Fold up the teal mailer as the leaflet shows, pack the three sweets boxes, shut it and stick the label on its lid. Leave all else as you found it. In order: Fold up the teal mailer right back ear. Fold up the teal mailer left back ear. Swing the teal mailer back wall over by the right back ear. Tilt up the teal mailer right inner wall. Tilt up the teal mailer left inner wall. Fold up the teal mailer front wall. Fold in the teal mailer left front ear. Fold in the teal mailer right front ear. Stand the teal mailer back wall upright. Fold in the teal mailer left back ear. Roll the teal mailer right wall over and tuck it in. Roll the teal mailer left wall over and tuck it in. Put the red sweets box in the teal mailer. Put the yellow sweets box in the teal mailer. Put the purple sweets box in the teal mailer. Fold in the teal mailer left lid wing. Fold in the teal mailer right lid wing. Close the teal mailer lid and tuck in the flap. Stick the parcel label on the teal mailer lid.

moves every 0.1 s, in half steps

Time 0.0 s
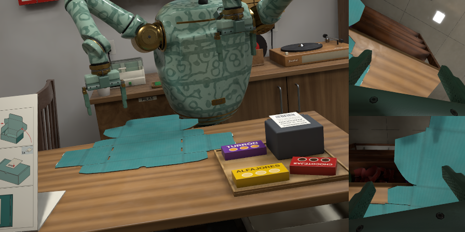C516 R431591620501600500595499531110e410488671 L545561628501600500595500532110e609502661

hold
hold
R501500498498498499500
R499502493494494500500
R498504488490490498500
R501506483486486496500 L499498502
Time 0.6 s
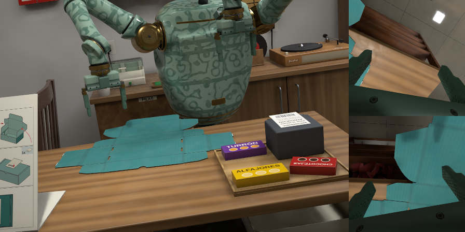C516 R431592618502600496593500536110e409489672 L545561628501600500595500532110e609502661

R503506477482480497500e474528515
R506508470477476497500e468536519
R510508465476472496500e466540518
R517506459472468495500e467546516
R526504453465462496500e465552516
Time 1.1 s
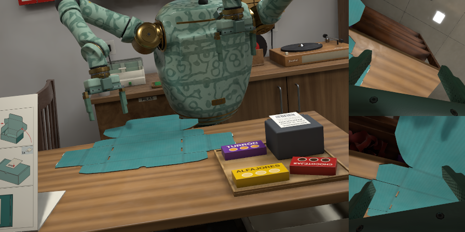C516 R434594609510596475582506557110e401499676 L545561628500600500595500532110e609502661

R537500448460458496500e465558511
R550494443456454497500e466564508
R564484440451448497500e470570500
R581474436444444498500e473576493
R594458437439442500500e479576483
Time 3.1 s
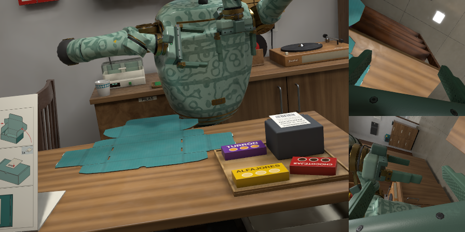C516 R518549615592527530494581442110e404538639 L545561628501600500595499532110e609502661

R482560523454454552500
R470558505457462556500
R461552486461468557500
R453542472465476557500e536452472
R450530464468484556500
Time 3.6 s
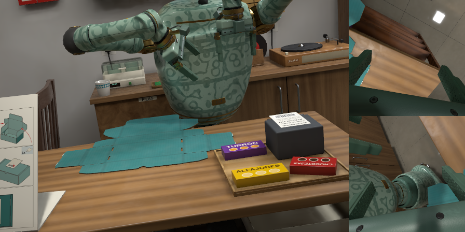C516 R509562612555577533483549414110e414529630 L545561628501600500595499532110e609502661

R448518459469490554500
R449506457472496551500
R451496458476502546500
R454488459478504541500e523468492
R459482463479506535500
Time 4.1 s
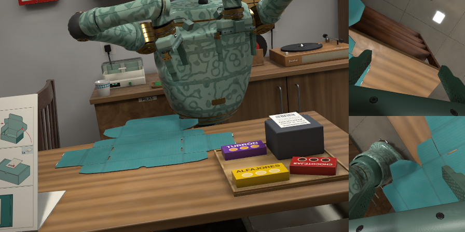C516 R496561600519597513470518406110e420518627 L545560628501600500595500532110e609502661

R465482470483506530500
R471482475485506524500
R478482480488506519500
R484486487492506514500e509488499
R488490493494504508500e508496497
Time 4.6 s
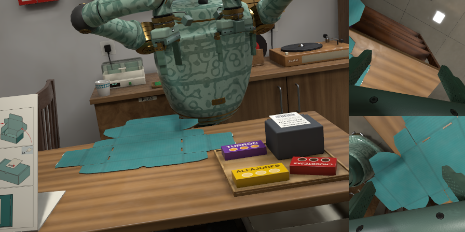C516 R490557594501600501463501407110e424512627 L545561628501600500595500532110e609502661

hold
R498496499499500502500
hold
hold
hold
hold
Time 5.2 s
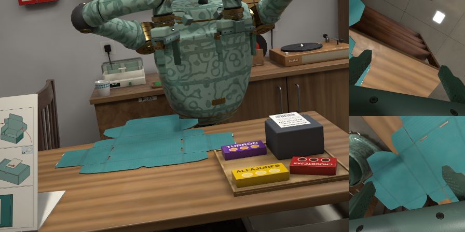C516 R489557594500600500463500407110e424512627 L545561628501600500595500532110e609502661

R501500503 B499499500
B499498501
B498497502
B498495502
B497494502
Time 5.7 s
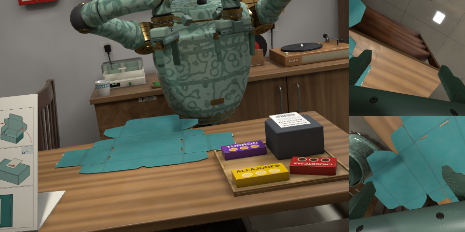C516 R488557594500600500463500407110e423512627 L543561629500600500595500532110e607502662

B497494503
B497493504
B496492504
B496491504
B495491504
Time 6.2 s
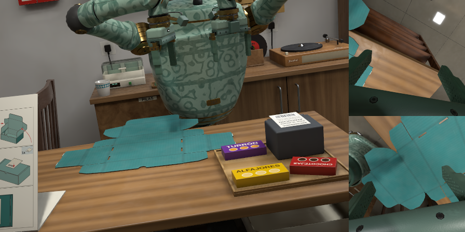C516 R486557594500600500465500406110e420512626 L540561630501600500594500534110e604502663

B495490504
B495490504
B495490505
B495490505
B495491505
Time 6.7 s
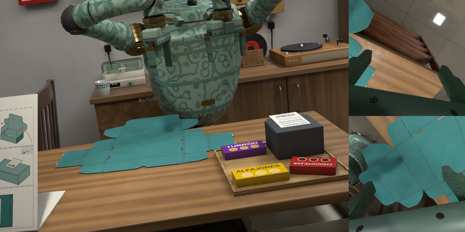C516 R482557595500600500466500406110e416512625 L536561631501600500594500535110e599502666

B496491504
B496491504
B496491504
B496493503
B497494503
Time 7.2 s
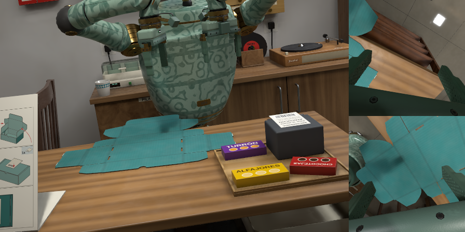C516 R479557595500600500467500405110e413512624 L533561632501600500593499536110e595502668

B497494503
B498495502
B498496501
hold
B499499501
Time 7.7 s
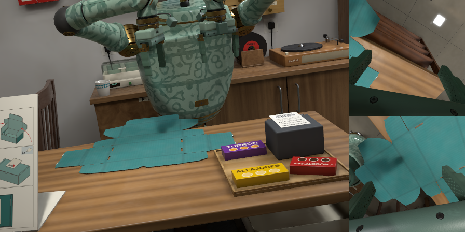C516 R478557595500600500468500405110e411512624 L531561632501600500593499537110e593502668

hold
hold
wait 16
B501498496
B504490484
B508480466
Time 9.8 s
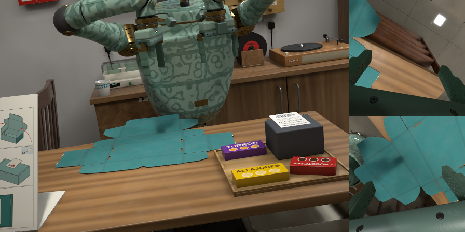C516 R475556595500600500466500406110e408512625 L529560631500600500594500535110e591502666

B512470450
B514463438
B516459432
B515459432
B514463437
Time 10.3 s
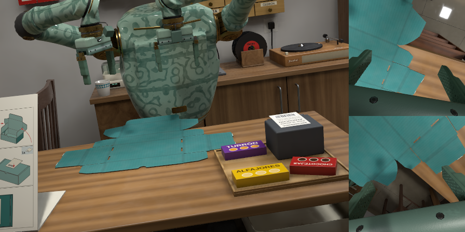C516 R430557590500600500447500415110e372512634 L491561613500600500599500514110e560502635

B512469448
B509478462
B505489481
hold
hold
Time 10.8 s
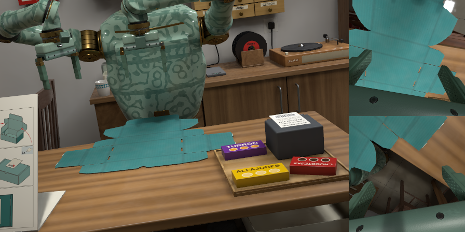C516 R406557591500600500437501422110e354512642 L469561608501600500600499503110e540502621

hold
hold
hold
hold
hold
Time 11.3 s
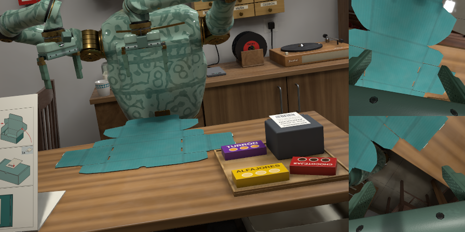C516 R407557591500600500438500422110e354512642 L470561608500600500600500503110e541502621

hold
hold
R500502500 L500502500
R500514500e497526492 L500514500e500514494
R500534500502500501500e494552484 L501532498e501532487
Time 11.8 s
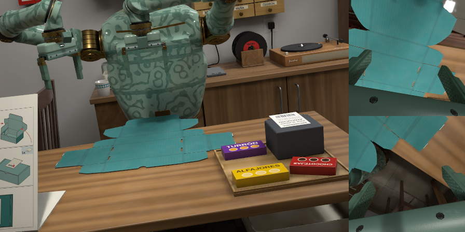C516 R407557591500600500438500422110e354514641 L470561608500600500600500503110e541503621

R499548497e491568481 L501548498502500501500e503546482
R499548497e490566483 L501548498e503546482
R499538502e490558487 L501538503500500500500e502538486
R500522506e493550491 L500522506498500499500e500528489
R500506506498500499500e496528494 L500506504
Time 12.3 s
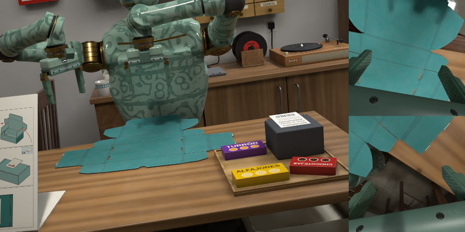C516 R407569591500600501438501422110e352529637 L470572608500600500600500503110e541514617

R501498503
hold
R501500503
hold
R504504502500506500460 L505502498500486500460
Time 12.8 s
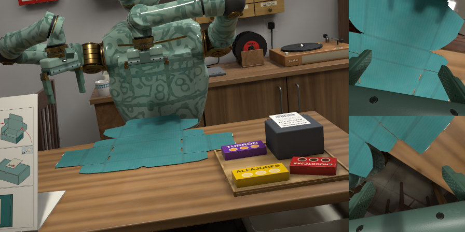C516 R407569591500600500438500422110e352531637 L470572608500600500600500503110e541514617

R512512503500520500460 L520506493499450502460
R520522504501530498460 L533512488501418503461
R523526503501536498485 L539516484501404503500
R520526504501538498500 L539516484502402501500
R519524506502538496500 L537514483502402501500
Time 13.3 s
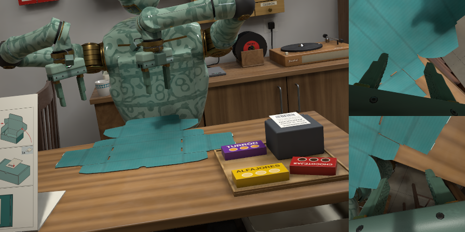C516 R412574592502600500420501440060e352534634 L478575605499600500576501565060e550517617

R522524505502536496500 L539512484504402502500
R523526503503536499500 L539514484503402503500
R523526503503536499500 L539514484503402503500
R520524504502536496500 L539514486504402502500
R520524504502538496500 L537514485504402500500
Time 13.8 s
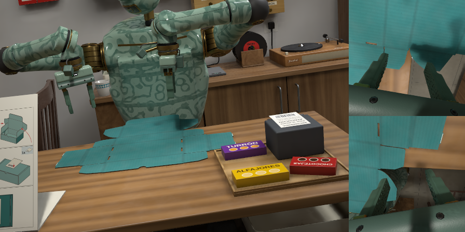C516 R417581593505600501405505470060e353539631 L488579601496600501498499600060e560522618

R520526504501538498500 L537514483504402500500
R520528504503534499500 L539514484506402502500
R518528503503528499500 L539514484506404502500
R516530503501522498500 L537512483506404502500
R512536503501514498500 L537514483506402500500
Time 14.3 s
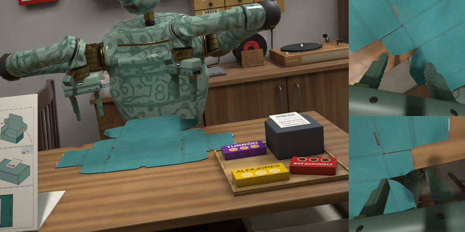C516 R422587594506600500400506496060e355544629 L497583597494600501428495569060e570528620

R509540504501508498500 L537518485506406500500
R507542503 L530528486506416500500
R506542500 L520548489504436502500
R506542500 L504576495502464501500
R504536502 L496582500500486500500
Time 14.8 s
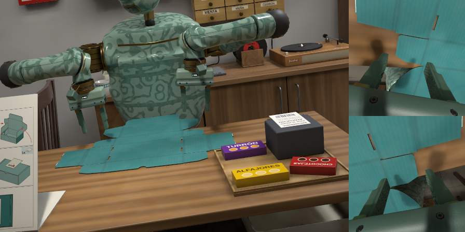C516 R424599594507600500400507501060e355550628 L504594593492600500400492503060e575537621

R502520501 L495550502
L497514501
hold
hold
R504520502 L497522501
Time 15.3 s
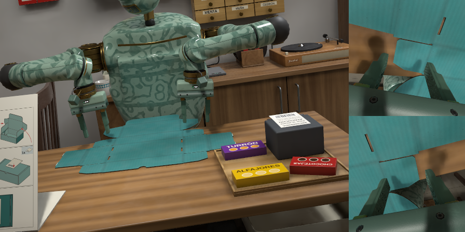C516 R425602594507600500400507501060e355551628 L504601593492600500400492501060e575540620

R507540503 L494542500
R507548503 L494548500
R504538502 L496540500
R501522503 L498522504
L499508502
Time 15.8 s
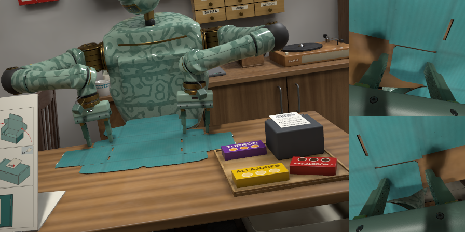C516 R426610594507600499400507501060e356555627 L502609593492600499400492502060e574545618

hold
hold
R511508500 L490506502
R517502501500498496500 L482502501
R517500501 L482500501
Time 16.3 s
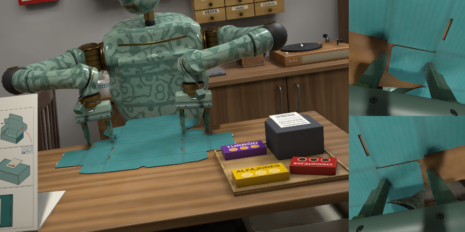C516 R427610594506600499400506501061e357555626 L501610593494600500400494501061e572545617

R513498501 L488498502
R509482499 L493482501499500502500
R511466500 L490466502
R513460501 L487458501
R513470501 L488468502
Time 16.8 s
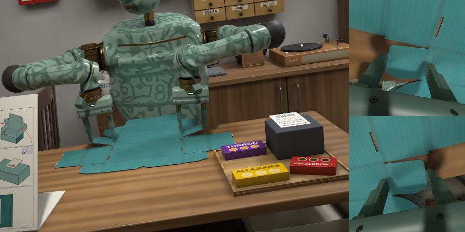C516 R428605594507600499400507500062e358553625 L500604593494600500400494501062e571542617

R497496501 L504498502
R484522502 L517522501500500504500
R490534502500500494500 L510532502500500506500
R506526500500500489500 L495526502500500511500
R515498500498500473500 L484500502502500527500
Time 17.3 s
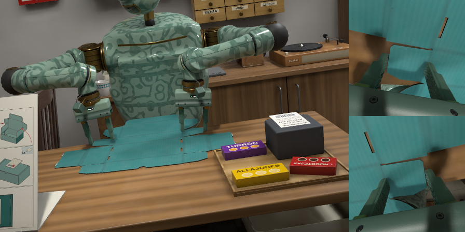C516 R428609594511599500401511500061e356556627 L501608593490599500401490501061e574546618

R515470500499500456495 L484470502501500544494
R523448501498500449500 L475450503500502552500
R536442502496500448488 L462444503500502552488e543526531
R556456500498500462500 L443456502501500539500
R564470497500500478488 L435468501501500522488
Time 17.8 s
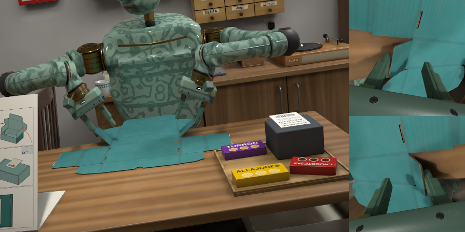C516 R434599594545589499411545500052e349560636 L494599593455589500411455501052e584552625

R577492498 L425492503
R578516500500500496500e542514452 L422516504
R565538501e537520464 L436540503499500502500
R546548500e526524479 L454550500
R523534501 L476534501
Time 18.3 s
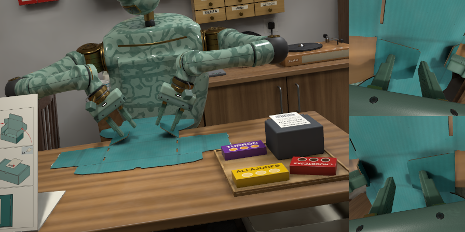C516 R451604594549587500413549500040e358564626 L477604593452587501413452501040e572556617

R504508502499500502504 L497508503499500497504
R473472502500500522500 L528468501499500478500
R446442505500500546500 L556436502499500456500
R435426510500498556500 L569422505497500445500
R444434513499490554500 L573430511497500445516
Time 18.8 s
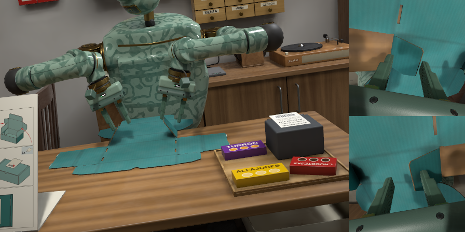C516 R443596595525597499403525499044e362552622 L485595594474597500403474502044e568542615

R483456510494462539500 L584440516497500460500
R521476507490430524500 L598448520494500478500
R547488507488410512500 L612454523494502489500
R556494506488402508500 L614456524492502492500
R558496507489400506500 L611456525493502495500
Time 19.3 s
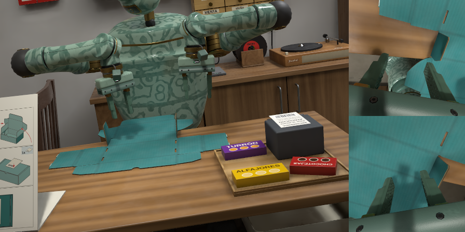C516 R448590597505600496419502442044e374540615 L510582599495600495400495503060e581529627

R559498505491400507500 L612456523493502495500
R561496504492400508500 L614456524493502495500
R561498504492400508500 L613456526492502492500
R559496505492400508500 L611456525492502492500
R559498505492400508500 L603460524493502495500
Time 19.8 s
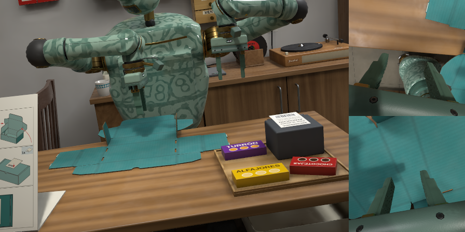C516 R464589598502600493495493400044e390533609 L539571605498599488400499505060e599529650

R559498505492400508500 L567474515497502497500
R559498503492400510500 L527490507
R558498503494400510500
R557498504495400511500
R559496505495400513500
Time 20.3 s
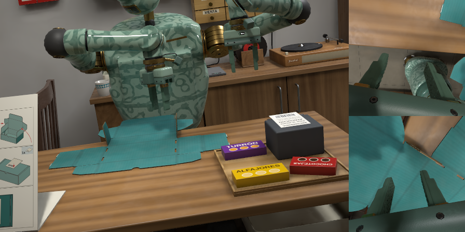C516 R479589599500599488576493435044e406527608 L547568607500599487400500505060e603530657

R559498503495402513500
R552514500495412511500
R541526500496428509500
R522520499498458506500
hold
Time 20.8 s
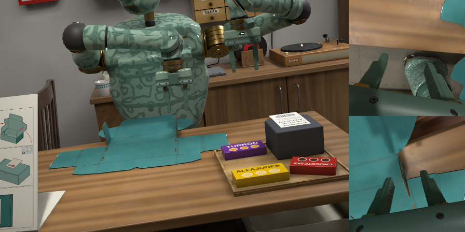C516 R491593599498599485600502499044e419525609 L547568607500599487400501505060e603530657

hold
R499500502
R501500503500500500500
hold
R496510500500500500496
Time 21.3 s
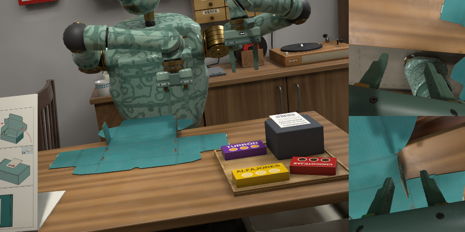C516 R491593599498599485600502500044e419525608 L547568607500599487400500505060e603530657

R488532497
R484550496501500498500 L500498500
R483556495
R488544497501500498460
hold
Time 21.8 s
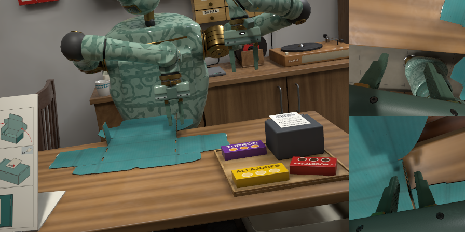C516 R488604598499599485600501500011e417532606 L547568607500599487400500505060e603530657

R497504501
hold
hold
hold
R498496499504500502500
R499488497511500500500
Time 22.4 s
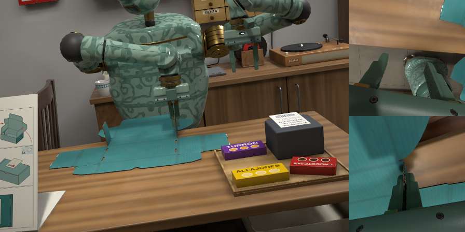C516 R487604598499599487600501500002e416532606 L547568607500599487400500505060e603530657

R500480496517500501500
R500478496520500500500
R490482502515500500500
R476490511
R459496511503510499500
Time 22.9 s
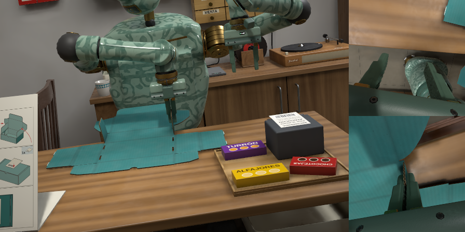C516 R484600598499600498600501499002e414532606 L547568607500599487400500505060e603530657

R445498501502524501500
R447498482502540501500
R460500461502550501500
R473500445502556501500
R481500436502558501500
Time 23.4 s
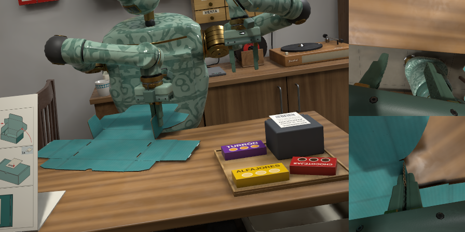C516 R474600589499600500591501459002e404532606 L547568607500599487400500505060e603530657

R487500434500558500500
R487500434500556500500
R483500437500556500500
R480500439498558499500
R475500440497558501500
